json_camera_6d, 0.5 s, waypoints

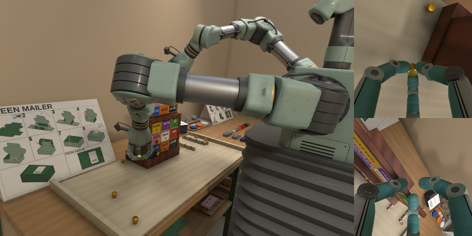R -38 -170 959, -59 60 54, 24 -51 82, 21, tips 0 -18 146, 17 9 146, -16 10 147. L -150 149 863, -13 81 57, -25 -58 77, 11, tips 0 13 145, 12 -7 146, -12 -7 146. Base. Camera 456, 9 -97 -24
{"right": {"position": [-0.038, -0.170, 0.959], "rotation": [-0.770, -0.617, -0.164, 0.237, -0.515, 0.824], "gripper": 0.021, "thumb": [0.000, -0.018, 0.146], "index": [0.017, 0.009, 0.146], "middle": [-0.016, 0.010, 0.147]}, "left": {"position": [-0.150, 0.149, 0.863], "rotation": [-0.959, 0.047, -0.280, -0.254, -0.584, 0.771], "gripper": 0.011, "thumb": [0.000, 0.013, 0.145], "index": [0.012, -0.007, 0.146], "middle": [-0.012, -0.007, 0.146]}, "base": [0.000, 0.000, 0.000]}

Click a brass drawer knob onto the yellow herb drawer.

{"right": {"position": [-0.040, -0.161, 0.961], "rotation": [-0.778, -0.608, -0.161, 0.233, -0.516, 0.824], "gripper": 0.031, "thumb": [0.000, -0.029, 0.150], "index": [0.017, 0.009, 0.146], "middle": [-0.020, 0.008, 0.147]}, "left": {"position": [-0.101, 0.112, 0.858], "rotation": [-0.943, -0.266, -0.201, 0.172, -0.904, 0.391], "gripper": 0.000, "thumb": [0.000, 0.002, 0.140], "index": [-0.003, 0.001, 0.137], "middle": [0.004, 0.001, 0.137]}, "base": [0.000, 0.000, 0.000]}
